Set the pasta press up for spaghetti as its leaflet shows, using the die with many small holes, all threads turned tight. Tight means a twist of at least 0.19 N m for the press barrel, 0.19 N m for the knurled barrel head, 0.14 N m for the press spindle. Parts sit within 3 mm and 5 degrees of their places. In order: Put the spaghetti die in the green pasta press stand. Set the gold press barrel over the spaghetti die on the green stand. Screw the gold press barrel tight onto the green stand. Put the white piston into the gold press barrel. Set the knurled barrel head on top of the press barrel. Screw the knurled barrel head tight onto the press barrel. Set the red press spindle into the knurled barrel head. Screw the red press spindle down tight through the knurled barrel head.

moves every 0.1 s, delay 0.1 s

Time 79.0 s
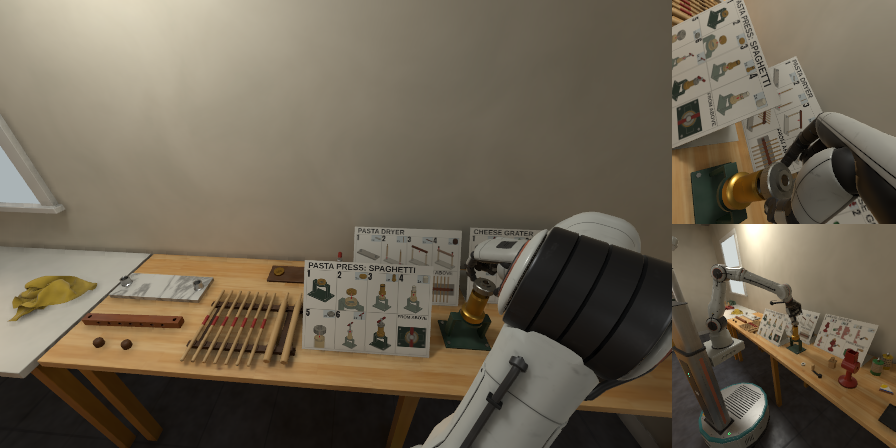C532 R612636388519597514443500582032t521530676i521603678m509564589r486561580l469559572e551540288

hold
hold
hold
R499498499
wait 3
R499500499
R499503499
R499505500
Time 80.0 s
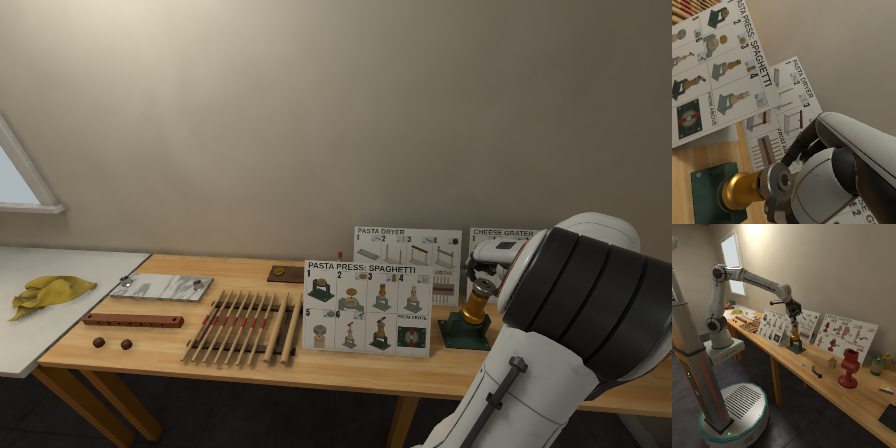C532 R612637388520597514443500582032t521530676i521603678m509564589r486561580l469559572e550540288

R499504500
R499504500
R499504500
R499504499
R499503499
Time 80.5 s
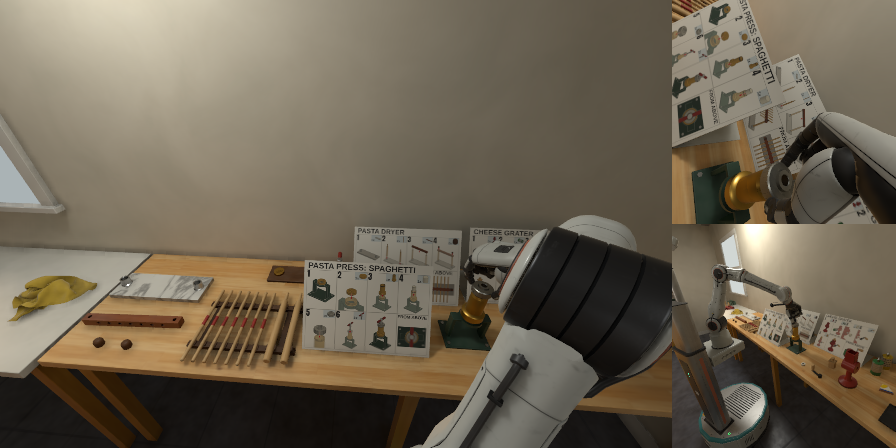C532 R611640388520597514443500582032t521530676i521603678m509564589r486561580l469559572e551540289

R499502499
R499502499
R499502499
R499499499
hold
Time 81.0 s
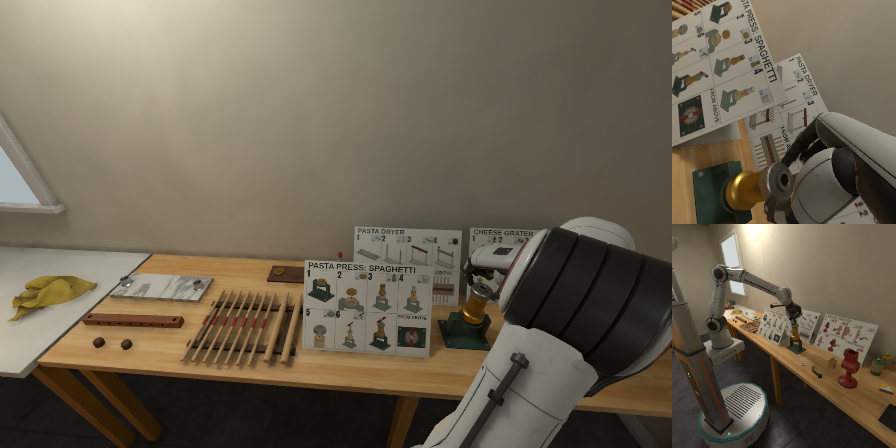C532 R611641388519597514443499582031t521531676i521603678m509564589r486561580l469559572e552541289

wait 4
R500499499500502499500
R500499500500509499500
R499500500499515500500
R499500500499518500500
R499500500500520499500
R499500500500520499500
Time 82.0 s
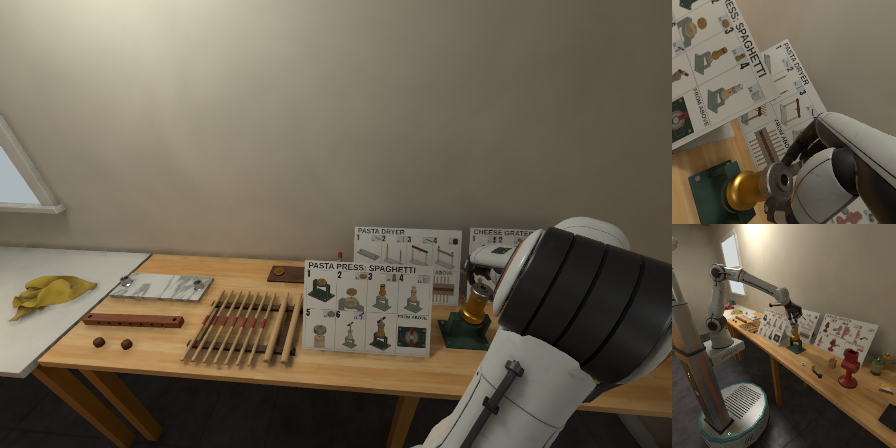C532 R611641388521597510459500591031t521531676i521603678m509564589r486561580l469559572e548539287

R499500500500519499500
R499500500500519499500
R499500500499519499500
R500501500499519499500
R500500500499517499500
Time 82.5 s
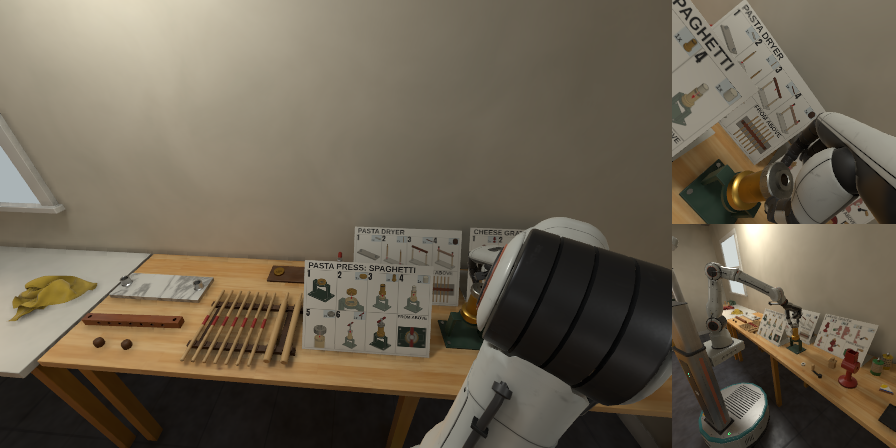C532 R611641388523597502496499600031t521531676i521603678m509564589r486561580l469559572e541537283

R500498500499511499500
R500496499
R500495499500501499500
R500496499
hold
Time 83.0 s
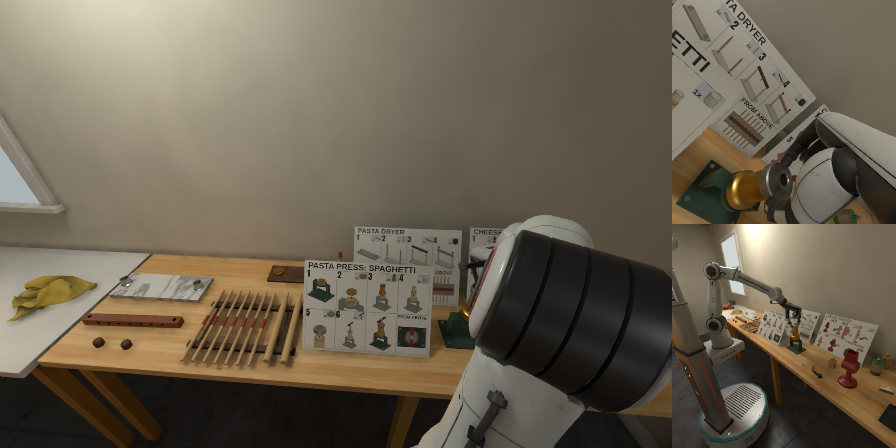C532 R611641388524597497513500599031t521531676i521603678m509564589r486561580l469559572e539536281

hold
R499498499
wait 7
R499499499t500512498i501487498
Rt500504499i500495499
Rt500499500i500501500
Rt500499500i500501500
Rt500498500i500502500r501500500l499500500
Rt500498500i500502500
Rt500494500i500505500m500499503r500499502l500499502
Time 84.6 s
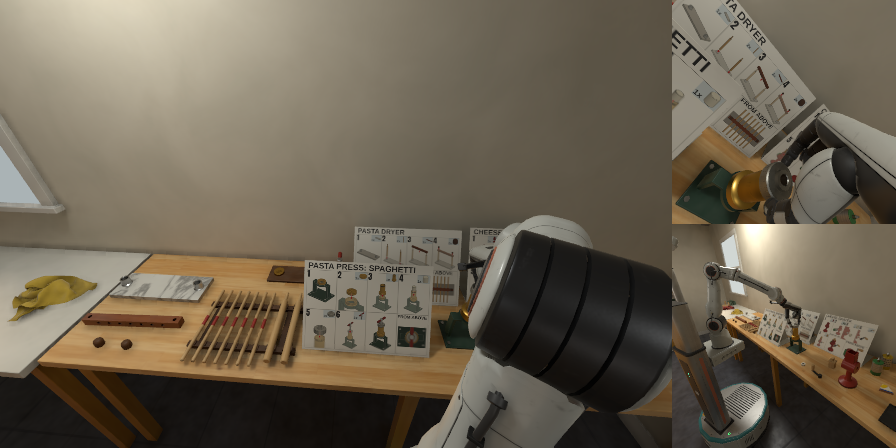C532 R611641388524597497513499599036t521528676i521606678m509564589r487561580l468559572e539536282

Rt500491500i500507500m500499508r499498506
Rt500493500m500497510r499498505l502498507
Rm500499510r500498509l501499504
Rm499500508l501498507
Rm499501506r500499507l501499506
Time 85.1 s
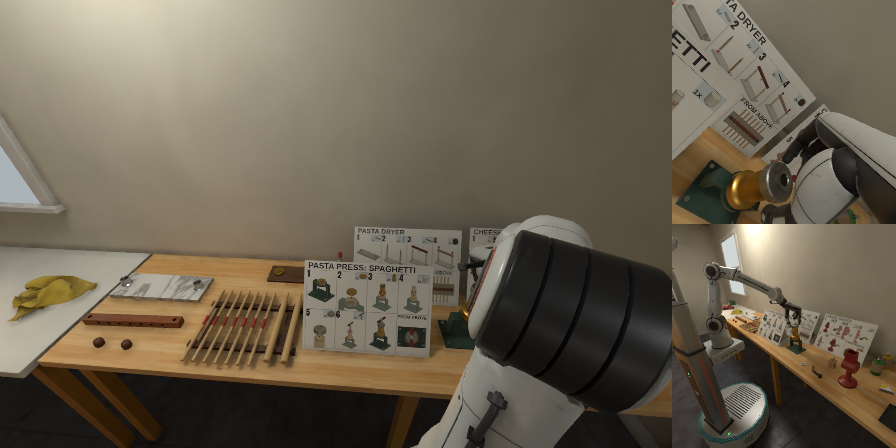C532 R611641388524597497513500599046t521520676i521613678m509561601r486558589l469557578e539536282

R502500498r499500503l501498504
R514501493502497502500r500500502l500500502
R527503488504495504500r500500501l500500501
R533504481506494505500
R529506470507494505500
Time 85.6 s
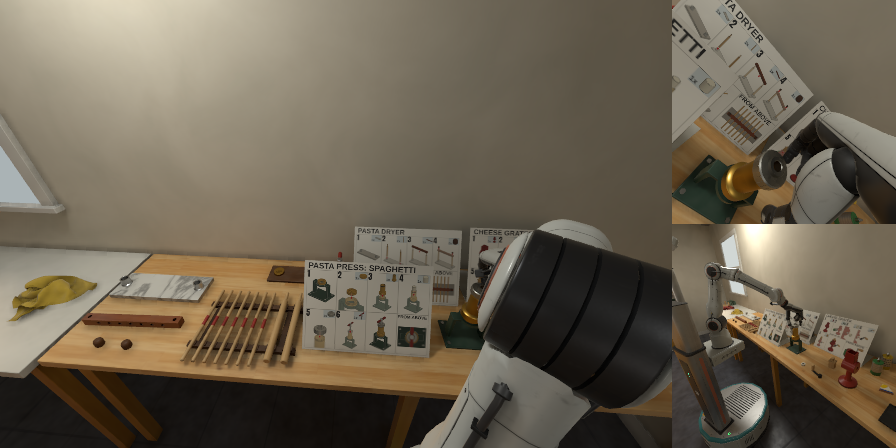C532 R619642385521598502508497600047t521520676i521613678m508562605r486557594l470556584e542537282

R520507459507493505500
R501505455508492505500
R482503460507492506500
R469503482506492507500
R464503504506492507500
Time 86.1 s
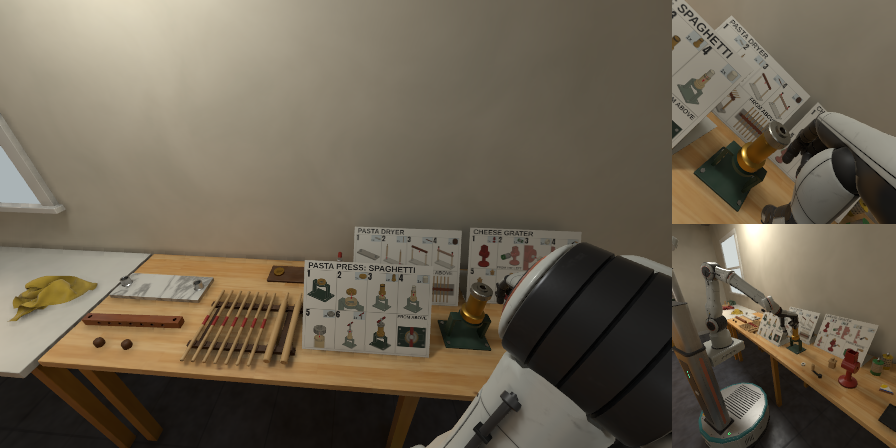C532 R620645366510598518495482598047t521520676i521613678m508562605r486557594l470556584e544536277

R469504515505492508500
R477504518505491508500
R487504524502491505500i500510500
R497504530500492502500i499516501
R510504530499493501500i497520501
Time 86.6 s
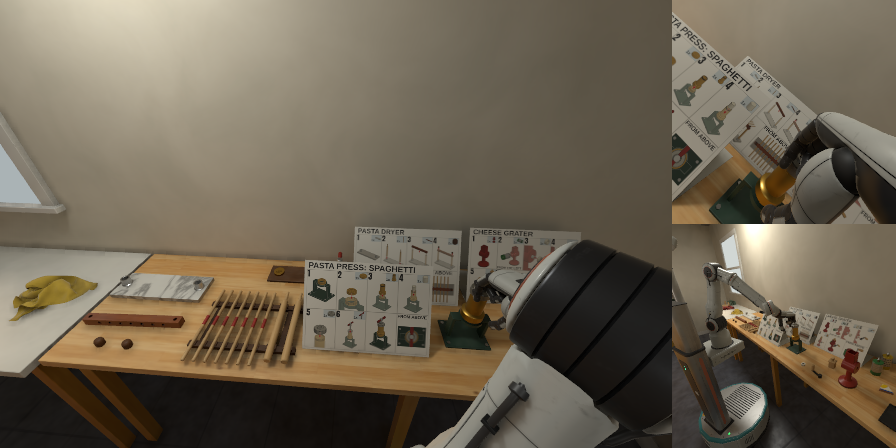C531 R607646375495596528482472594040t521520676i525601677m508562605r486557594l470556584e547537280

R521503525499494500500i496518501
R529501515499495500500
R529499505500494500500i496498500
R527500495500494500500i497494500
R524501487500494499500i498491500
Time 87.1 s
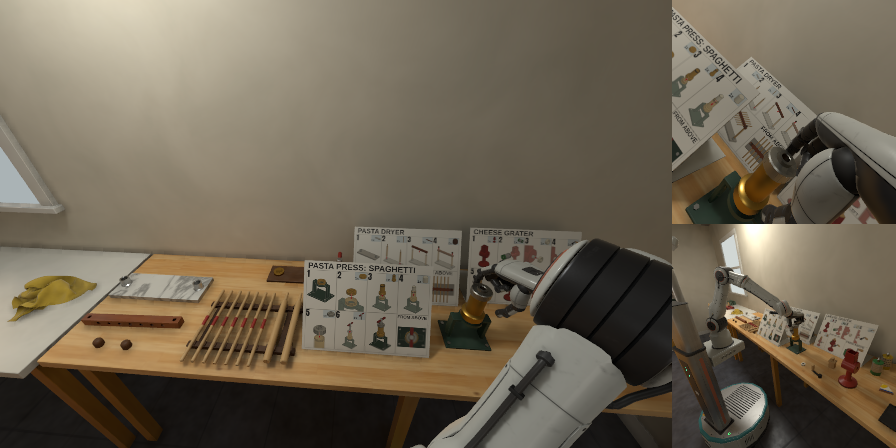C532 R618647383491596526470472591053t521520676i520626678m508562605r486557594l470556584e561544288

R516501479500493499500i501488500
R507501475499493500500i502486500
R494501474499492500500i503485500
R482502478499491500500i504488500
R473504488498490500500
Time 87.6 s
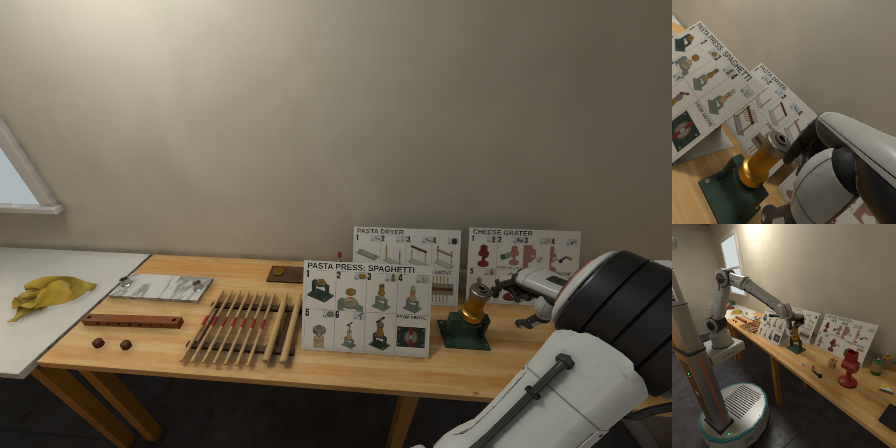C532 R623646373489596527460471587044t521520676i519609677m508562605r486557594l470556584e567547288

R472504499498490500500i502501501
R476503511498491500500i501505501
R480504520498492500500i500509501
R490505528497492499500i499515502
R501505532498492499500i497520502
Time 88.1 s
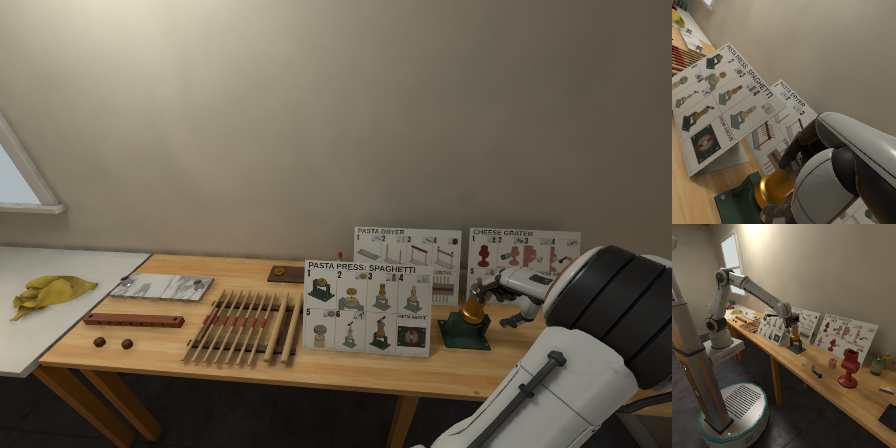C531 R612646375484596525447471580040t521520676i525600677m508562605r486557594l470556584e566546289

R514504531499493499500i497517501
R524502523499495499500i496505500
R526500511499495500500i496497500
R527500502500494500500i496493500
R526501492500493499500i497489499
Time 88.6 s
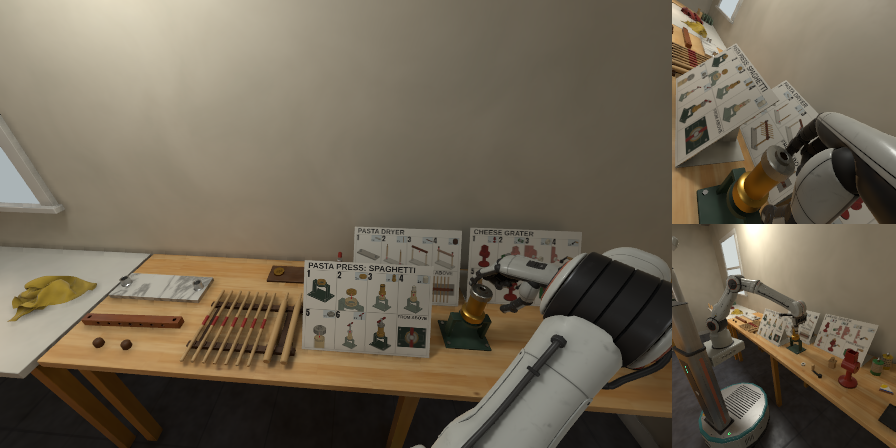C532 R620647386481596521437472572053t521520676i521626678m508562605r486557594l470556584e576556298

R521501484499493499500i500487499
R511501477499493499500i503485500
R500502472499492499500i503485500
R486504474499490500500i503490500
R477504482498490499500i503497500
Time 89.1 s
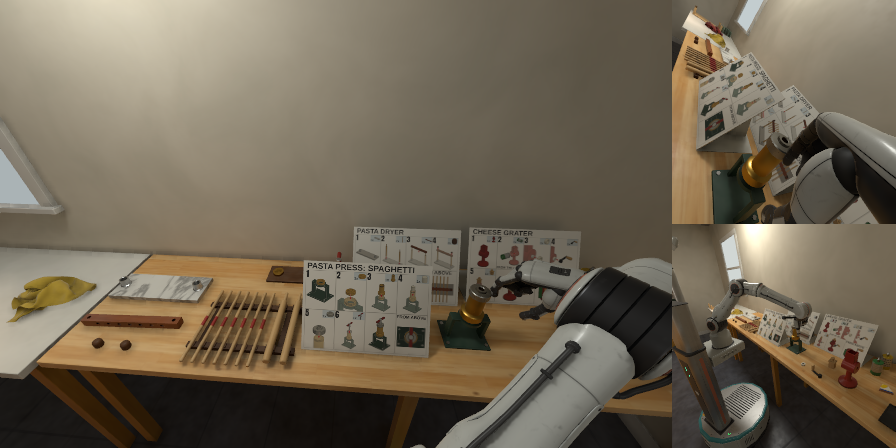C532 R627647377480596520429471565044t521520676i520608677m508561605r486557594l470556584e582562299

R473503494497491498500i502501501
R471500504496491497500i501505501
R473498515493494493500i500511502
R477496526490498488500i498514501
R482492536489499485500i497515501
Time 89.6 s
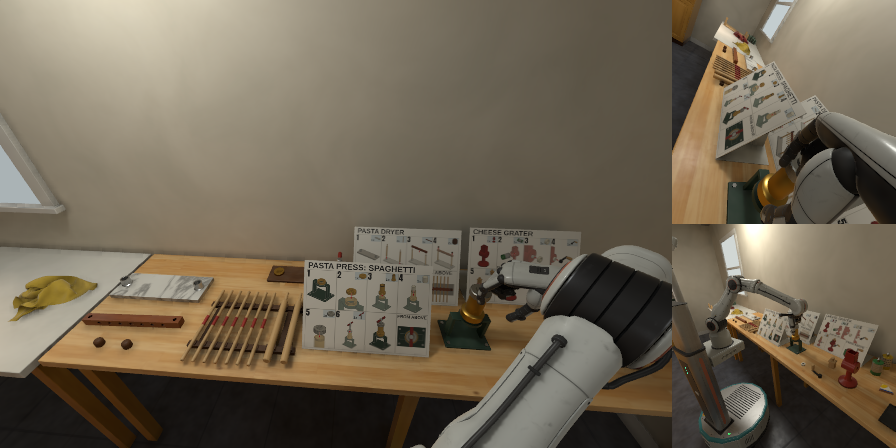C531 R614647378486599509419483556043t521520676i526607678m508562605r486557594l470556584e574555301

R488489541490500485500t500505500i495500500
R494492526494501491500t500507500i498501500
R497497509498501496500t500507500
R499499499t500505500
Rt500503500
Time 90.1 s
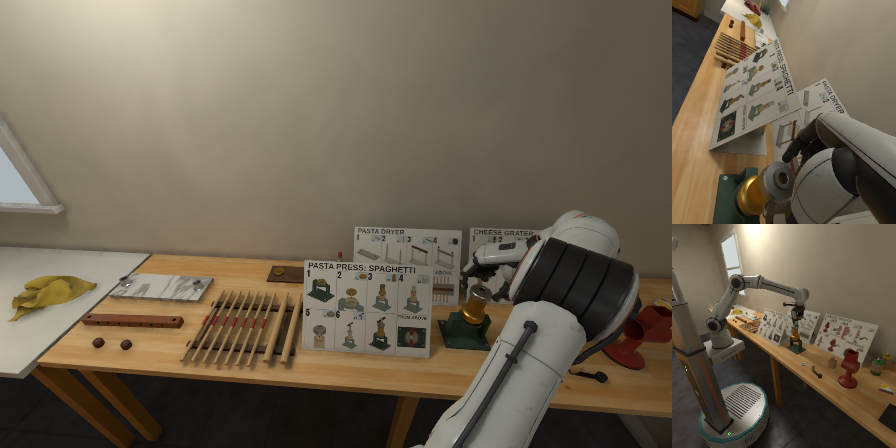C532 R612644388500600500418500557040t521527676i521616678m508562605r486557594l470556584e569555305

Rt500499500
Rt501505499i501493499m500500499r500500499l501500499
Rt501515497i501483498m501500496r500500496l501501497
Rt502525495i502474496m501500495l501501496
Rt502526494i502478496m500500495r500500496l501501496
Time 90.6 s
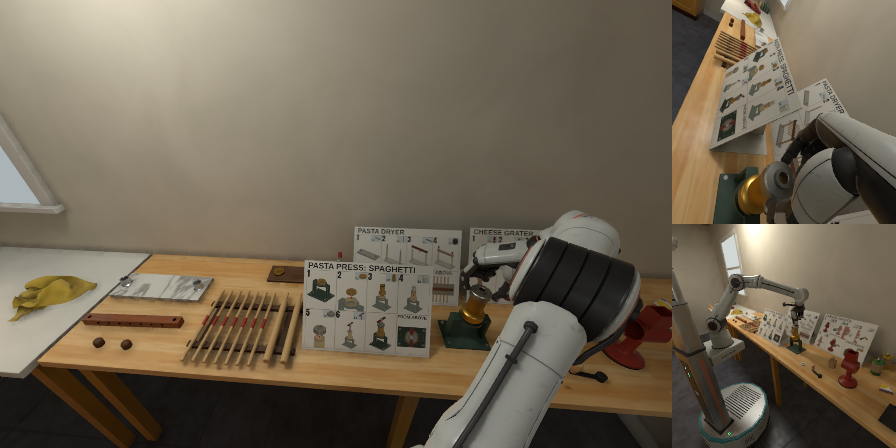C532 R612644388500600500418500557032t521531676i522606677m509562601r486557591l470556581e569555305

R498499500t503529493i502476495m500500495r500500496l501501497
Rt503530493i502475495m500500496r500500496l500501497
Rt503528494i502477496m500500496r500501496l500500497
Rt503523496i502482497m500500496r500501496l500501497
Rt502517497i502488498m500500496r499501496l500501497
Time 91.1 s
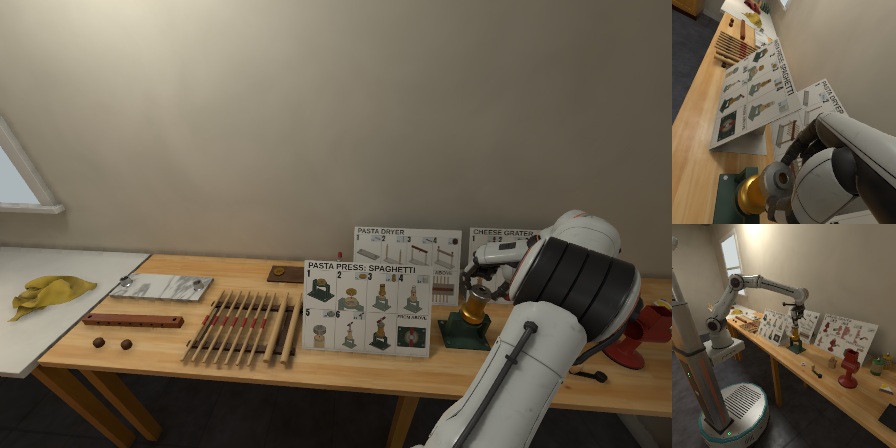C532 R612643388501600500418500557029t521533676i522604677m509562595r486558585l470557577e569555305

R498502500500501500500
R498502500500507500500t501517497i501489498m500501500r499501499l501500500
R498502500499514500500t501514498i500492499r500501501l500499501
R498502500499518500500t501508499i500497500m500500503r500501502l500499502
R498502500500521500500t501506499i500499500m500500504r500500503l501499503
